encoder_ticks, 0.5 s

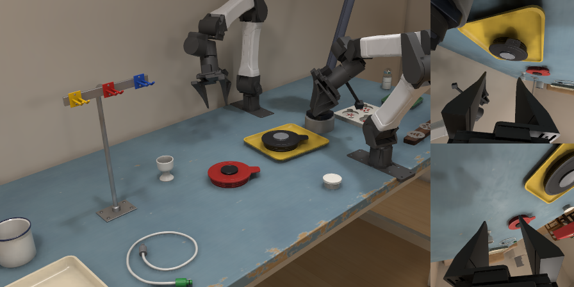R joints 20 -9 114 53 70 -20, 314 -163 925, 23 44 -87, -71 69 17, 60. L joints 104 -34 139 47 136 57, 103 74 917, 61 -50 -61, 59 80 -6, 58. Camera 1161 1078 1489, -50 -75 -43, -82 58 -5
2271,1948,3341,2647,2845,1824,60,3233,1659,3625,2579,3595,2698,58

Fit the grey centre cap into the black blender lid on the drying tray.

2271,1948,3341,2647,2845,1824,59,3239,1658,3614,2635,3603,2720,58
